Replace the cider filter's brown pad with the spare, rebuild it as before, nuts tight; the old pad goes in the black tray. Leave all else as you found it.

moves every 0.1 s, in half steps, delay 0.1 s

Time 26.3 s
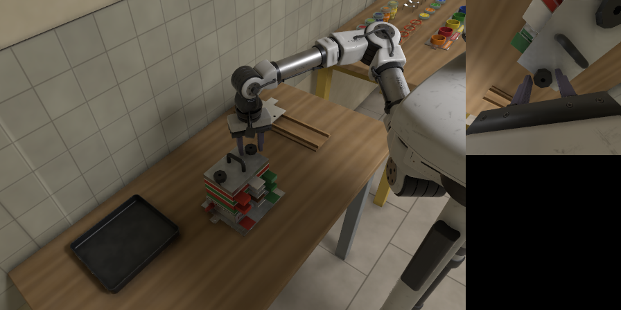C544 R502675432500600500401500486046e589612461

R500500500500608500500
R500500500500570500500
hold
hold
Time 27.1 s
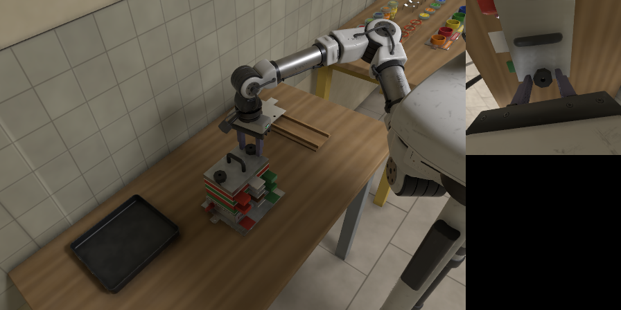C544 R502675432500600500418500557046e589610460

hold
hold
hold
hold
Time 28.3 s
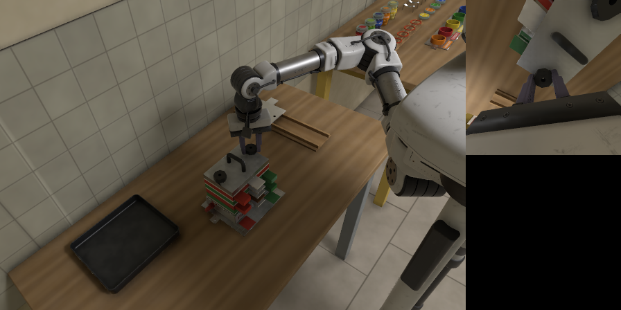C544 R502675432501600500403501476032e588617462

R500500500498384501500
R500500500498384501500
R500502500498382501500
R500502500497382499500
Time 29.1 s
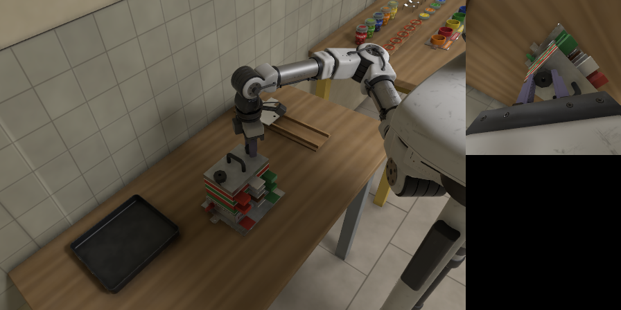C544 R502675432500600501536501407032e587628464

R500502500497382499500
R500502500497382499500
R500502500499382498500
R500502500499384498500e499490498
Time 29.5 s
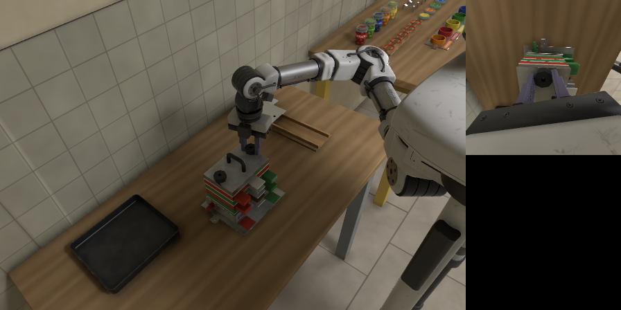C544 R502675432499600501594501465032e587630465

R500502500499384498500
R500502500499382498500
R500502500499382498500e493508500
R500502500499384498500e498480497
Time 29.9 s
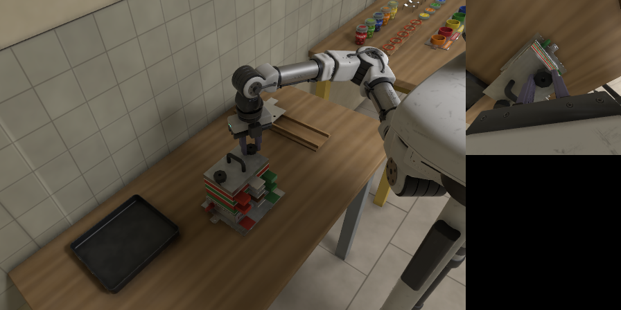C544 R502675432499600500588501547032e587631465

R500502500501384497500
R500502500501382497500
R500502500502382499500
R500502500502390499500
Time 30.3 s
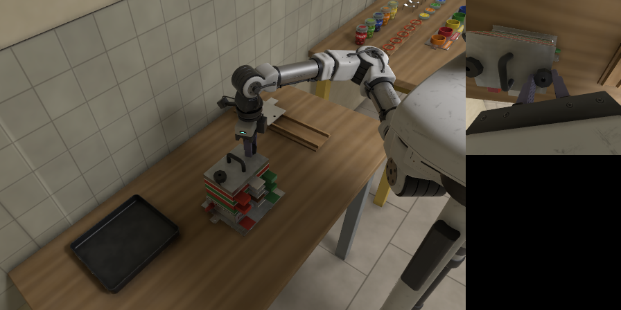C544 R502674432499600500524501597032e587630465

R500502500502430499500
R500502500502472499500
hold
hold
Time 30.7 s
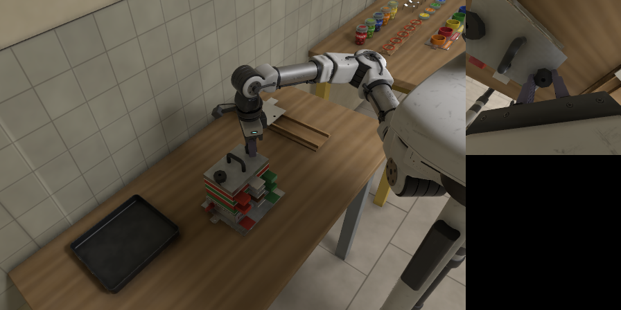C544 R502674432500600499482501598032e586633465

R500502500502500499514
hold
hold
hold
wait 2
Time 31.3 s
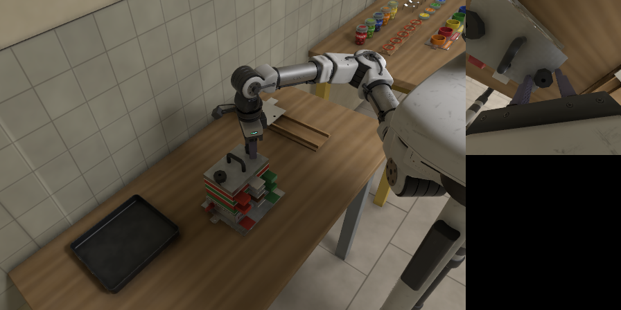C544 R502675432500600500481500598046e586633465

R500500500500508500500
R500500500500548500500
R498500501500592500500
R500500500500612500500
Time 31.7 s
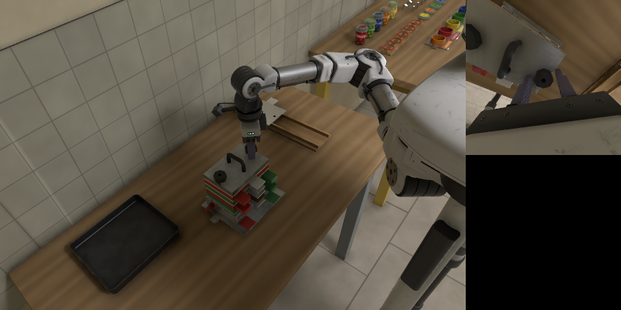C544 R502675432500600500504500600046e586632465

R500500500500616500500
R500500500500618500500
R500500500500618500500
R500500500500616500500
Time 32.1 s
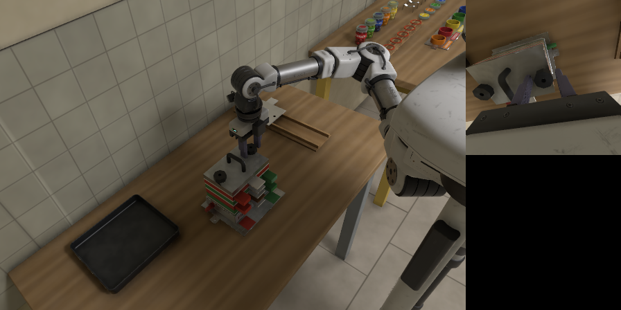C544 R502675432500600500577500563046e587627464

R500500500500616500500
R500500500500618500500
R500500500500618500500
R500500500500618500500
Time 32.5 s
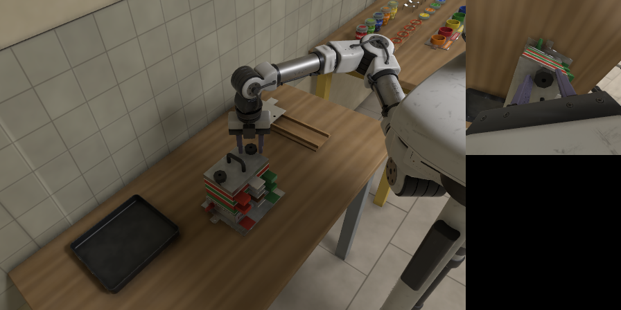C544 R502675432500600500599500484046e588621463

R500500500500616500500
R501500502500616500500
R500500500500618500500
R500498500500618500500e500478493
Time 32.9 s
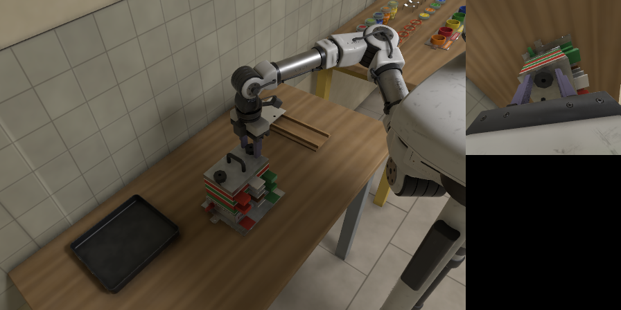C544 R502675432500600500563500422046e589614461

R500500500500616500500e500498500
R500500500500616500500e500500500
R500500500500618500500e499508503
R500500500500618500500
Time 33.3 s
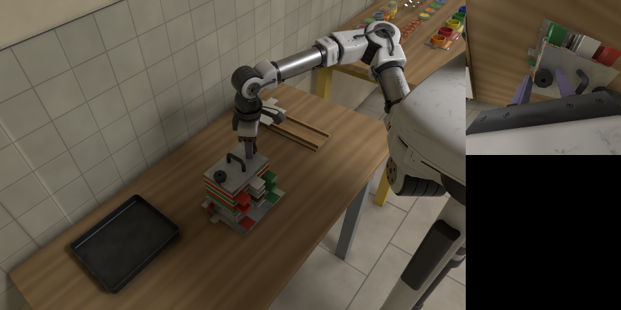C544 R502675432500600500473500404046e589612461

R500500500500616500500e500500500
R500500500500616500500e498506501
R500500500500618500500
R500500500499618498500e497502499
